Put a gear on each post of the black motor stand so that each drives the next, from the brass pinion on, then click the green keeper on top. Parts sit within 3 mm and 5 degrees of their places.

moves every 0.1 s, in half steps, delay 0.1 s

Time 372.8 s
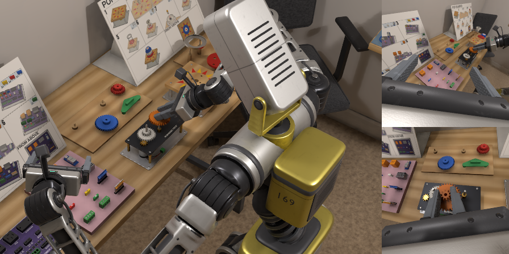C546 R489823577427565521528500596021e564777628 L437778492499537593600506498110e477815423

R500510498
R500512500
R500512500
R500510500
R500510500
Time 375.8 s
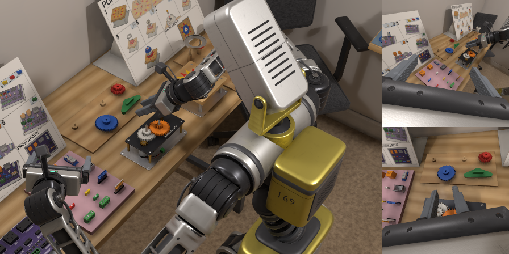C546 R474822582430567524532500595034e557776625 L437778492499537593600506498110e477815423

R422548529497508497500e458522476
R430552525500506498505e457524472
R445544520500504498500e464520475
R464534514500504498500
R483518506
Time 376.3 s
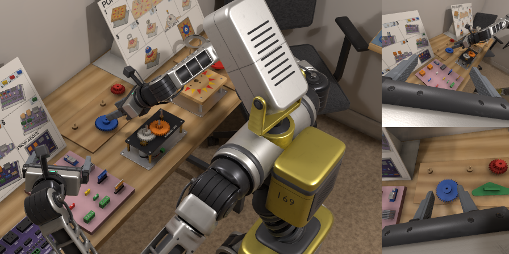C546 R454833590433570527538500593048e546782618 L437778492499537593600506498110e477815423

R494506501
R500502500
hold
hold
hold
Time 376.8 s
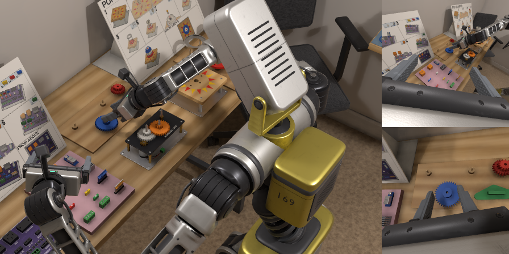C546 R452836591434570527538500592048e545783617 L437778492499537593600506498110e477815423

R495516503500500500492
R487532507500500500486
R483538508
R485532505
R492518502
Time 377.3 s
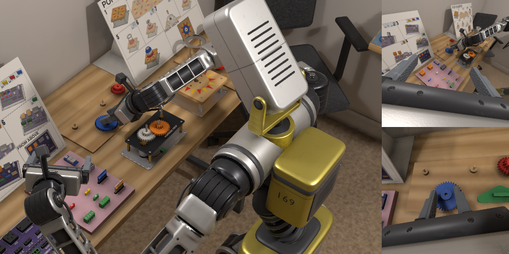C546 R449842592434570527539500592034e544786616 L437778492499537593600506498110e477815423

R498506500
hold
R500500502500500500478
hold
hold
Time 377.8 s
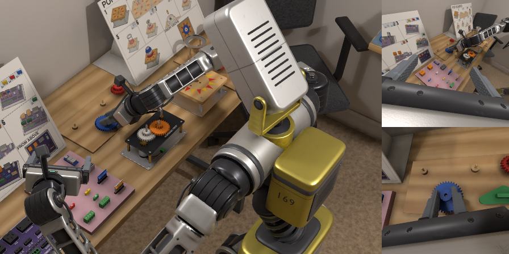C546 R449844592434570527538500592023e543788615 L437778492499537593600506498110e477815423

hold
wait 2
R502470500
R504440499
R518418498e516450517
R538412496e525446523
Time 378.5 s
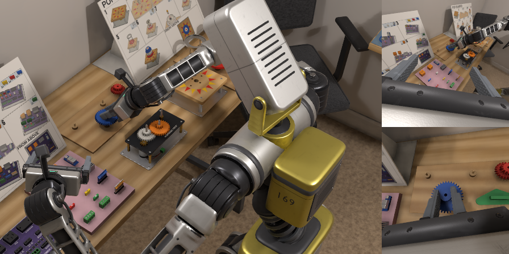C546 R449837592434570527538500592023e544785616 L437778492499537593600506498110e477815423

R562422495e541454528
R583442494500502500500e554464533
R597464493
R603482492
R605494492500502500500
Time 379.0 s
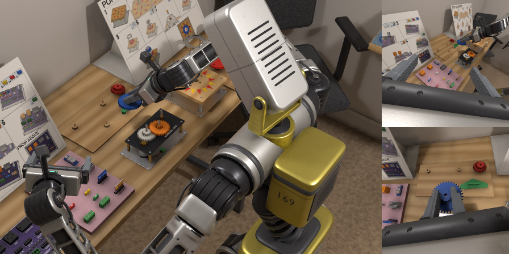C546 R467819590433569528539500592023e556774624 L437778492499537593600506498110e477815423

R600502491e560496522
R578516493500502498500
R550524495
R524520499
R508508498
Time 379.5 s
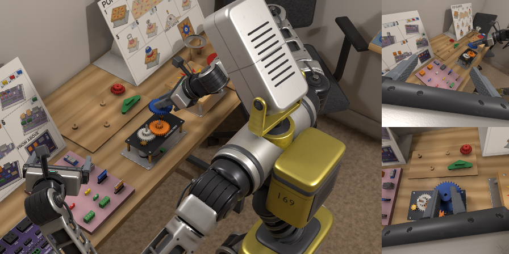C546 R490822588434570529540500592023e569775629 L437778492499537593600506498110e477815422

hold
hold
hold
R500504500
R500508500
R500512500500502498500
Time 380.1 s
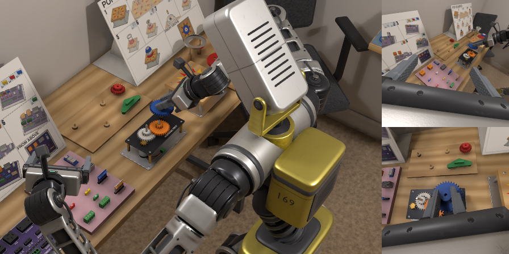C546 R490822588434570529540500592023e569775629 L437778492499537593600506498110e477815422

R500512500
R500510500
R500510500
R500512500
R500512500
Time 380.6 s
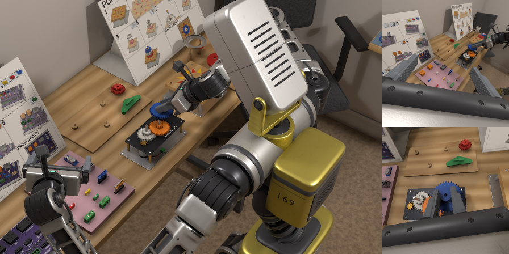C546 R490825588435570529541500591023e569777629 L437778492499537593600506498110e477815422

R500510500
R500510500
R500510500
R500510500
R500512500
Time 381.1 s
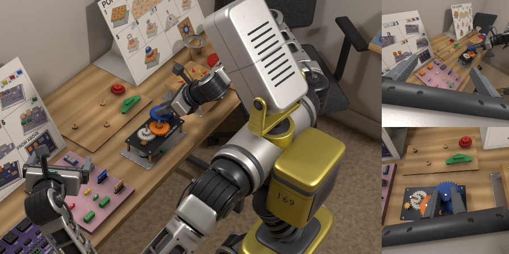C546 R490828588435570529541500591023e569779629 L437778492499537593600506498110e477815422

R500512500
hold
hold
R500502500500500500510
R500502500500500500506
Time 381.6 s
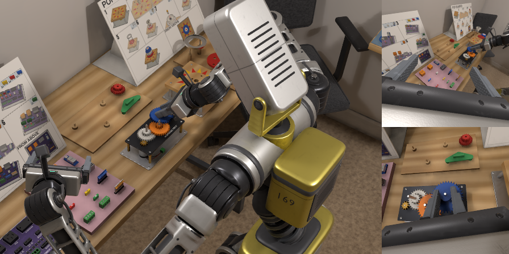C546 R490830588435570529541500591023e568780629 L437778492499537593600506498110e477815422

hold
hold
R500496500
R493476506
R485460514500500498507
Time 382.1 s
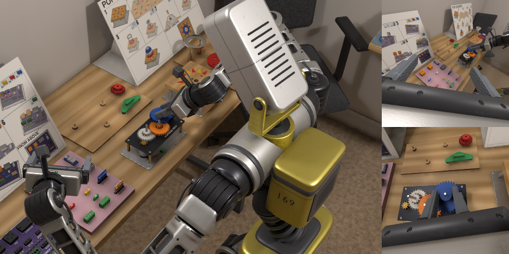C546 R490830588435570529541500591029e568780629 L437778492499537593600506498110e477815422

R475476526493502487500e500466500
R467502538486504474505
R462518541483506469500
R461524539483508469505
R461522539483508469500
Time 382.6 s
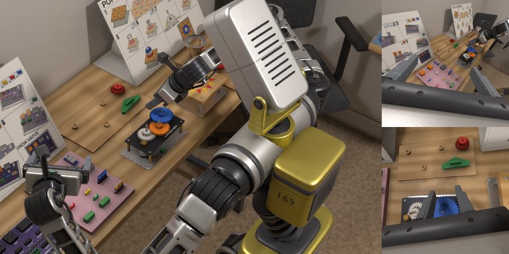C546 R483827596448582524544501590040e566774628 L437778492499537593600506498110e477815423

R464522541483506467506
R466522540483506467500
R465520538483508467505
R463520539483508469500
R463518539483508469503
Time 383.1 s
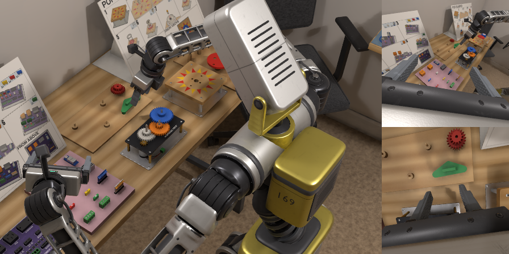C546 R473833607477597512550501587056e554775623 L437778492499537593600506498110e477815423

R467518536486506472500
R474514530489504478500
R485506517493504487500
R495502507
hold
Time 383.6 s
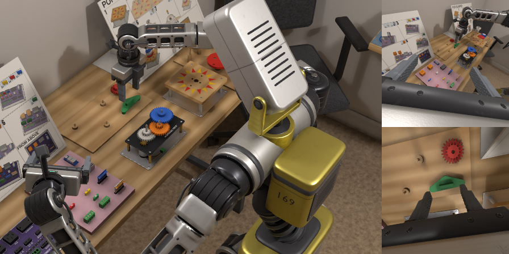C546 R466837614500600500554500584059e538778612 L437778492499537593600506498110e477815423

hold
R500518502502500500493
R501538504502502500486
R501544504
R499536504
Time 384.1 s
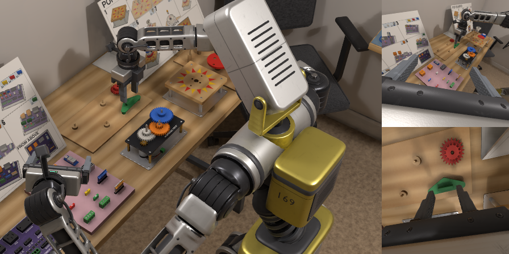C546 R466841615500600501555499584045e537780611 L437778492499537593600506498110e477815423

R500522502
hold
hold
R500500500500500500478
hold
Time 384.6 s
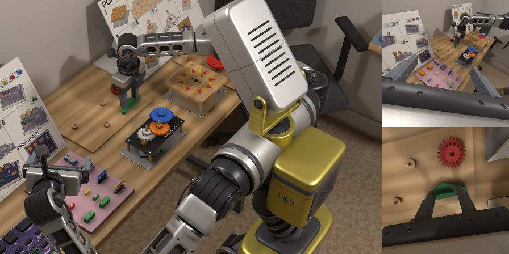C546 R466846615500600501555499583045e537783611 L437778492499537593600506498110e477815423

hold
hold
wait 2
R500472500
R502442498500498500500
R505430493500488500500
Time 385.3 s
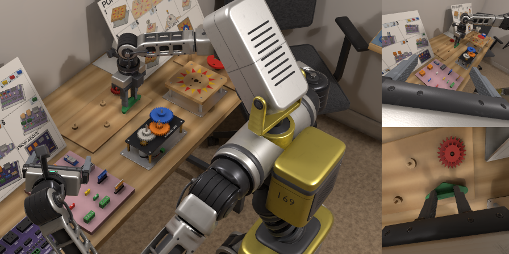C546 R466846615500600501555499583035e537782611 L437778492499537593600506498110e477815423

R507436486500474498500
R511446483500450498500
R514456479500428500500
R517462474500420500500
R516466472500418500500
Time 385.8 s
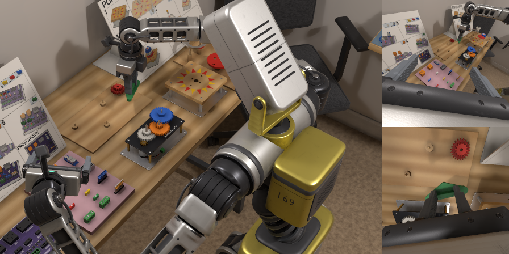C546 R468828612500600501522499597035e540774614 L437778492499537593600506498110e477815423

R518472470498418500500
R521476465498418498500
R523480464500418498500
R521486465500416500500
R521492465500418500500
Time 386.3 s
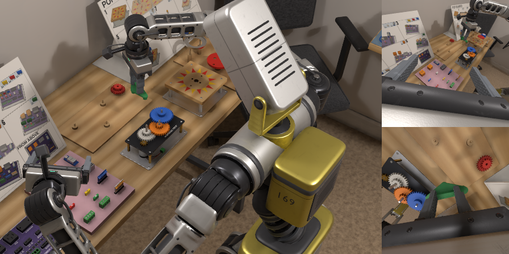C546 R473821603500600500448500586035e544770616 L437778492499537593600506498110e477815423

R521494467500418500500
R519496465500418500500
R519496465500418500500
R521500465500418498500
R521500467500418498500e502496502
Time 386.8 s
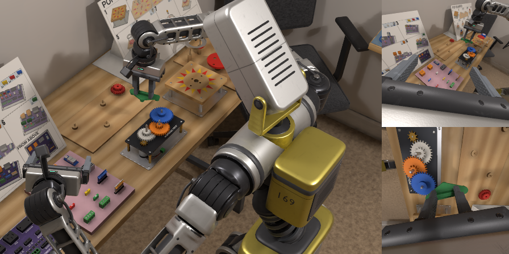C546 R479819593499600500403499525035e546770618 L437778492499537593600506498110e477815423

R521500465500416500500e502496502
R521500465500416500500e505500503
R521502465500418500500e502502502
R521504467498420498500
R520512469500428498500
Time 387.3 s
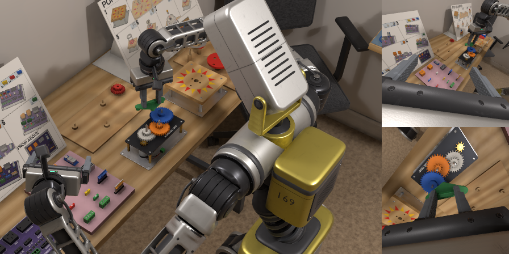C546 R484819584499600500414499449035e547770619 L437778492499537593600506498110e477815423

R515522474500440500500
R509518484500464500500
hold
hold
hold
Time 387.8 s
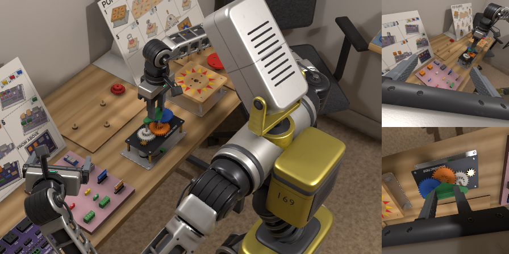C546 R488823579500600500443500418035e547772619 L437778492499537593600506498110e477815423

R500502500500500500500
R500506500498498498500
R502508500
R500508502
R500510500
R500510500
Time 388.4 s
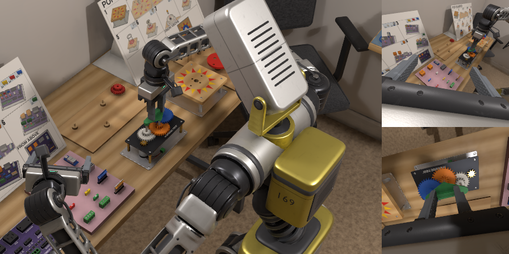C546 R488824579501600499444499417035e547773619 L437778492499537593600506498110e477815423

R500508500
R500508500
R500508500
hold
hold
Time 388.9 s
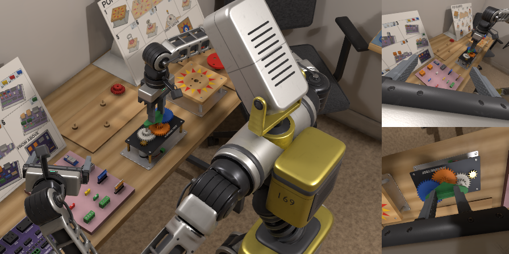C546 R488826579500600499444499417035e547774619 L437778492499537593600506498110e477815423

R500512500
R500518500
R500524500
R500530500
R500532500
R500528500
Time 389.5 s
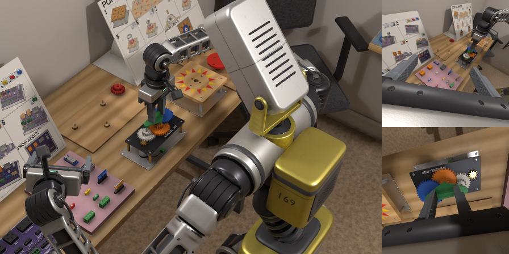C546 R488826579500600499444499417035e547775619 L437778492499536593600506498110e477815423

R500512500
R500496500
R500494500
hold
hold
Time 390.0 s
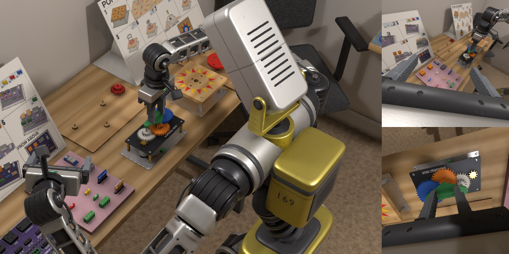C546 R488826579500600499444499417035e547775619 L437778492499537593600506498110e477815423

hold
R500496500
R500498500500500500510
R500500500500500500509
hold
hold
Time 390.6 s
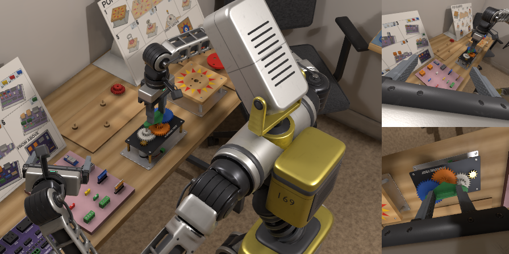C546 R488826579500600499444499417044e547774619 L437778492499537593600506498110e477815423

R500496500500500500514
R500476500
R502450502498500500519
R510432506495500507500
R517428513491500514509
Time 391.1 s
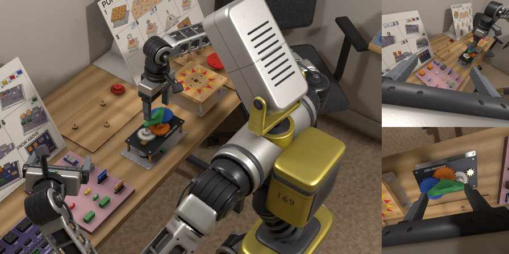C546 R488819579499600498444498417076e548772619 L437778492499537593600506498110e477815423

R519442514489500517500
R517460513489500515500
R510480506
hold
hold
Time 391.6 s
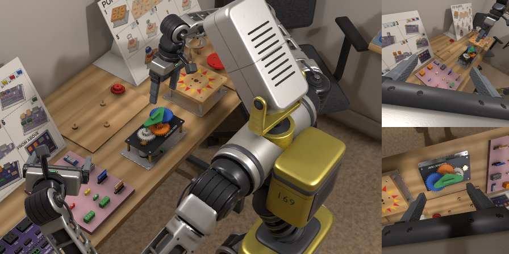C546 R492807582488599490445485418085e558769625 L437778492499537593600506498110e477815423

hold
hold
hold
R500500500
hold
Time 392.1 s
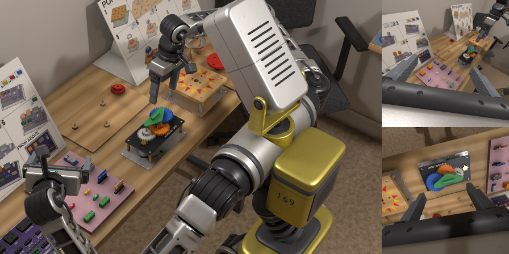C546 R492807582488599491445486418085e558769624 L437778492499537593600506498110e477815423

hold
hold
hold
hold
hold
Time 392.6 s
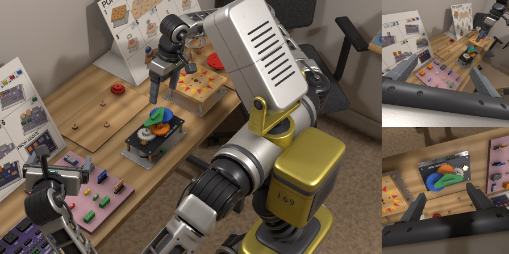C546 R492807582488599491445486418085e558769624 L437778492499537593600506498110e477815423

done
